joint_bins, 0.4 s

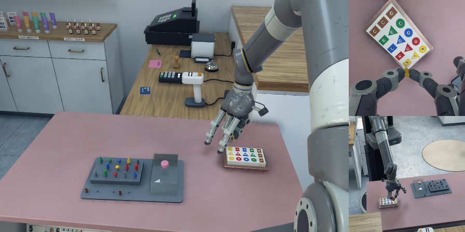R joints 24 52 12 85 -24 55 -140, 656 -150 94, -3 6 -100, -43 90 7, 5, tips 0 -15 176, 30 95 176, 0 13 178, -30 95 176. Torso joints 827. Base. Camera -74 253 697, 81 -21 -55, -24 -97 1

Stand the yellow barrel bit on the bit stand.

128 128 128 128 128 127 128 0 128 128 128 128 128 128 128 128 128 128 128 128 128 128 128 128
